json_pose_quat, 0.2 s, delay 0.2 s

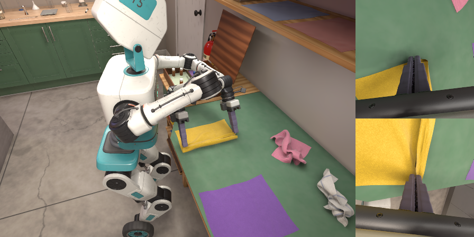R 267 -82 27, 14 -50 -85, 24 -82 52, 2. L 538 3 25, 23 -49 -84, 19 -83 53, 2. Base. Camera 215 -790 812, 2 75 -66, 100 -4 -1
{"right": {"position": [0.267, -0.082, 0.027], "rotation": [0.269, 0.953, 0.135, 0.037], "gripper": 0.002}, "left": {"position": [0.538, 0.003, 0.025], "rotation": [0.268, 0.952, 0.123, 0.086], "gripper": 0.002}, "base": [0.000, 0.000, 0.000]}

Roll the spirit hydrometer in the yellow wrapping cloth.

{"right": {"position": [0.265, -0.079, 0.021], "rotation": [0.291, 0.946, 0.134, 0.041], "gripper": 0.000}, "left": {"position": [0.537, 0.007, 0.019], "rotation": [0.291, 0.945, 0.123, 0.090], "gripper": 0.001}}
